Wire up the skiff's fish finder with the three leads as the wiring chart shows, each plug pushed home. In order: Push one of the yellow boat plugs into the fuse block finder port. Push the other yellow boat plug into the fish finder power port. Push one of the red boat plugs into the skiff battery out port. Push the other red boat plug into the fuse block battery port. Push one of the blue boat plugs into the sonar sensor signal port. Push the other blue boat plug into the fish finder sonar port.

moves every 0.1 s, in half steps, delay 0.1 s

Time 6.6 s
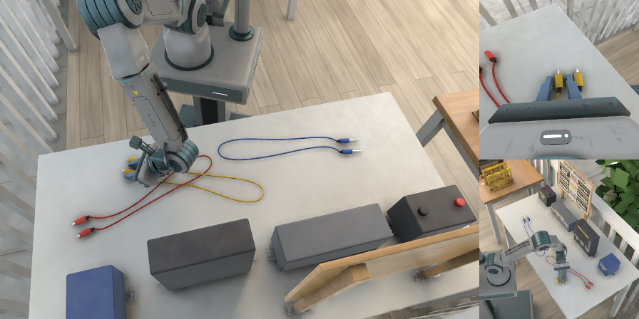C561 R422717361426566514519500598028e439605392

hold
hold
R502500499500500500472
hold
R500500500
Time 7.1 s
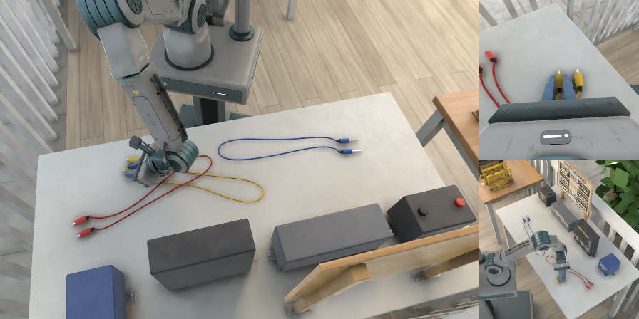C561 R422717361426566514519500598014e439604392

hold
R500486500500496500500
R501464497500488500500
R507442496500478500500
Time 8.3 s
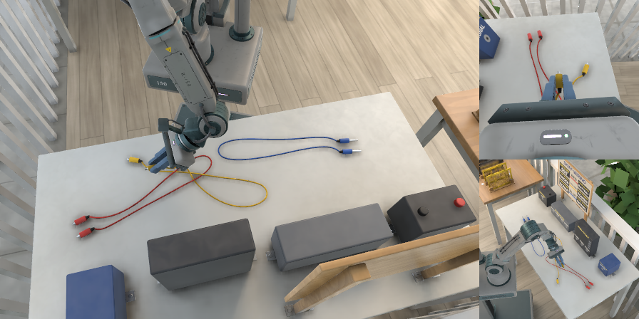C561 R446700355428566476468500595013e450590403

R608504478499460498500e537508487
R608504478499460498500e534510487
R610504477500460500500e536512485
R611502479500458500500e538512489
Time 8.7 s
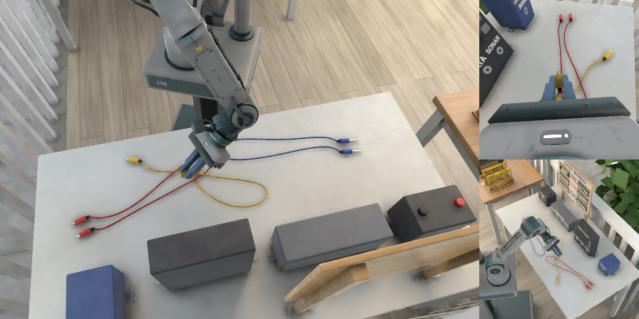C561 R468701350438566457443500582013e458591401

R611504479500458500500
R611504479499460498500
R611504479499460498500
R612502480500460500500
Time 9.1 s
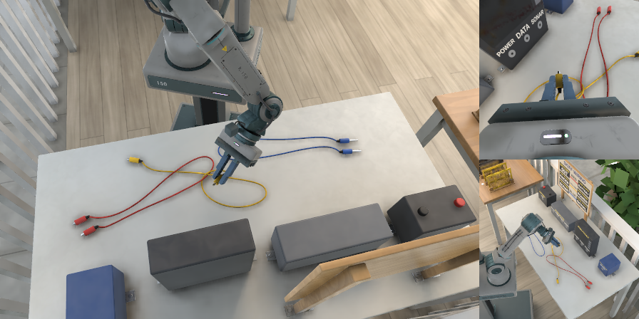C561 R491701346452565441423500563013e466594398

R610502481500458500500e530516487
R613502482502458499500e527518487
R613504482501458497500e527520487
R610504481499460498500e528520488
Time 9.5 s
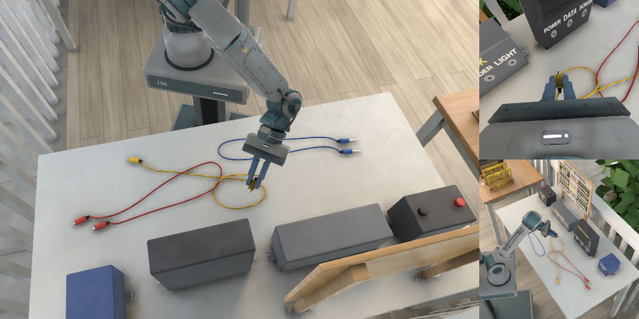C561 R513702342471566431408500539013e473597396

R608504481499460498500e525522488
R597506476500458500500
R582510471500458500500
R564514466499460498500
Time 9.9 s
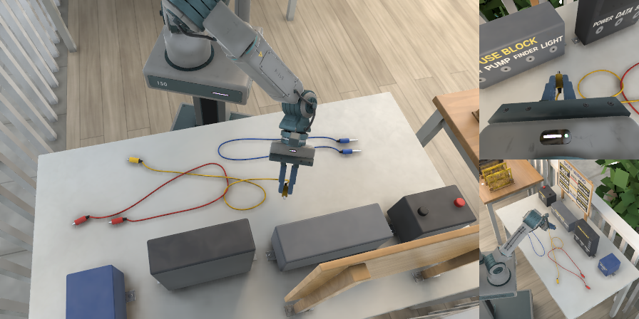C561 R534703338491566425401500511013e479601393

R549516462501462497500
R533516463502466499500
R521514467500472500500
R509512474500480500500
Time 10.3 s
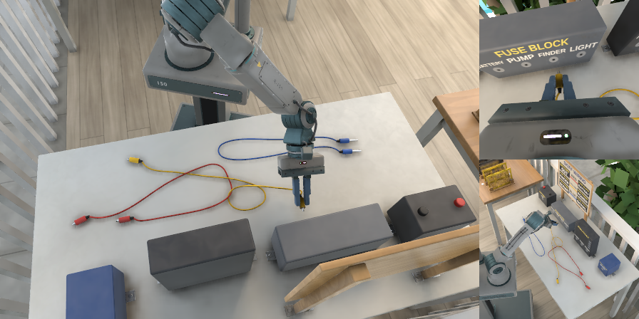C561 R544706330510566425401500486013e478605390

R505508482499486498500
R502504489
R502502496500496500500
hold
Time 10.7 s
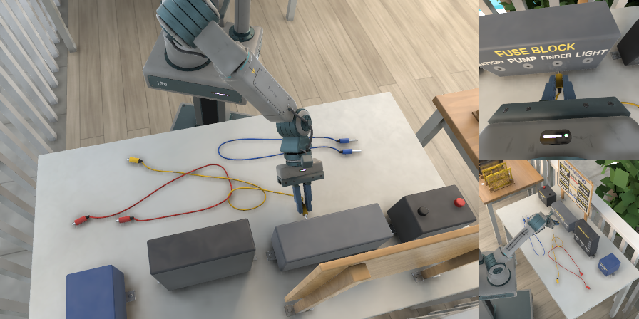C561 R545708327517565426402500478013e476607388

hold
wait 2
R502498489502498499500
R504496478
R505496472e493510490
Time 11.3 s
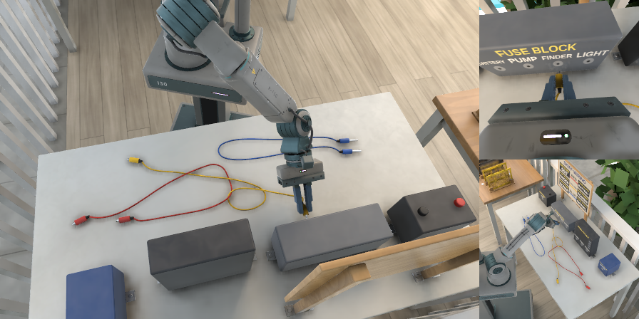C561 R546707327517566427403500477013e476607388

R505498479e496512491
R504500481e500510493
R504500481
R504500478
